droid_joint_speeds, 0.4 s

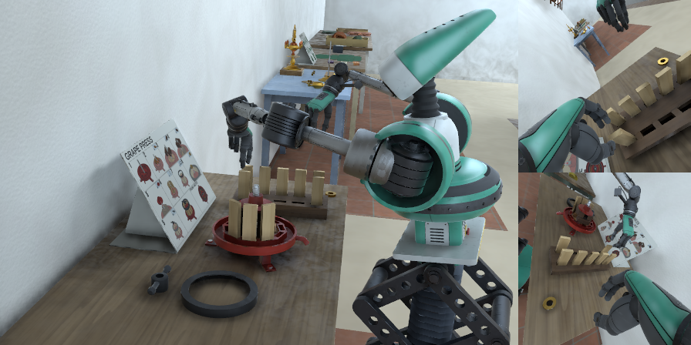R joints 90 85 -68 85 120 -85 -60, 467 -442 211, 0 0 -100, 47 88 0, 28, tips 15 26 125, 24 68 125, 6 69 125, -10 40 66, -21 39 60. L joints 111 0 -108 51 129 -51 -33, 603 -133 160, 1 0 -100, -30 96 0, 30, tips 15 -24 124, 24 -70 125, 6 -69 125, -10 -40 67, -22 -39 60. Torso joints 215. Base. Camera -129 1407 697, 38 -87 -32, -91 -42 4

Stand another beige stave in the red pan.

[0.00, 0.00, 0.00, 0.00, 0.00, 0.00, 0.00, 0.70, 0.000, 0.000, 0.000, 0.000, 0.000, 0.000, 0.000, 0.000, 0.000, 0.000, 0.000, 0.000, 0.000, 0.000, 0.000, -0.07, -0.01, -0.01, -0.02, -0.03, 0.03, 0.01, 0.68, 0.000, 0.000, 0.000, 0.000, 0.000, 0.000, 0.000, 0.000, 0.000, 0.000, 0.000, 0.000, 0.000, 0.000, 0.000, 0.000, 0.000, 0.000, 0.000]
